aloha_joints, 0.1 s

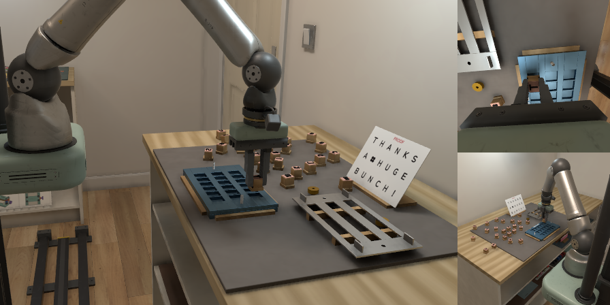R joints 24 39 -18 97 15 46 42, 477 -326 62, 0 -1 -100, -100 0 0, 19. Torso joints 521. Base. Camera 140 -1156 411, 30 90 -31, 95 -30 3
[0.414, 0.673, -0.307, 1.695, 0.254, 0.809, 0.736, 0.17, 0.521, 0.000, 0.000, 0.000]

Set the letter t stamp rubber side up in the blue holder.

[0.422, 0.679, -0.299, 1.696, 0.263, 0.803, 0.728, 0.00, 0.521, 0.000, 0.000, 0.000]
